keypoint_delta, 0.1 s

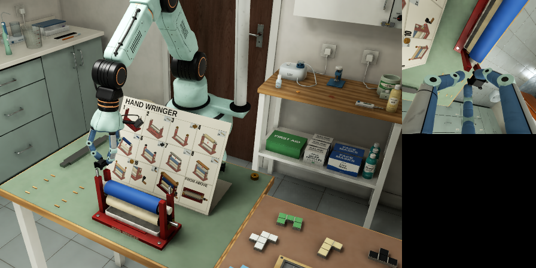R -275 622 946, -11 98 -17, -44 -20 -87, 23, tips 0 -17 145, 19 9 146, -19 8 146. Base. Camera 816, 1 50 87, 100 -1 0

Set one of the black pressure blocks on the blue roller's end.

R500519501494497485506503511t500499500i495499498m505499498 B500500500
